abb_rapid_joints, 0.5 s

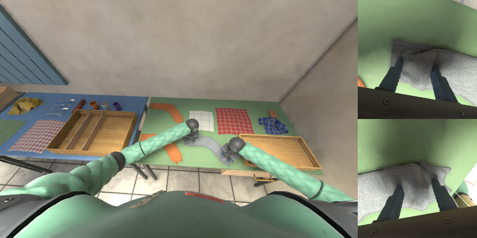R joints -4 55 -35 121 39 -81 101, 442 -340 819, 0 0 -100, -82 -57 0, 51. L joints 29 15 -64 97 32 -96 65, 579 -91 818, 0 0 -100, 1 -100 0, 50. Torso joints 916. Base. Head 0 52. Camera 135 -5 1668, 61 0 -79, 0 -100 0
T_ROB_R: MoveAbsJ [-4.1,54.7,-35.2,121.3,38.8,-80.9,101.0], vmax, fine, tool0;
T_ROB_R: g_MoveTo 50.9;
T_ROB_L: MoveAbsJ [28.7,15.4,-64.3,97.4,32.3,-95.9,64.8], vmax, fine, tool0;
T_ROB_L: g_MoveTo 50.2;
Set_torso [916.0];
Set_base [0.0,0.0,0.0];
Set_head [0.0,52.0];

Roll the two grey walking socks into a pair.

T_ROB_R: MoveAbsJ [-5.0,55.6,-34.8,121.7,39.0,-80.2,101.1], vmax, fine, tool0;
T_ROB_R: g_MoveTo 57.9;
T_ROB_L: MoveAbsJ [28.5,16.2,-64.1,98.0,32.4,-95.9,64.5], vmax, fine, tool0;
T_ROB_L: g_MoveTo 58.2;
Set_base [0.0,0.1,0.0];
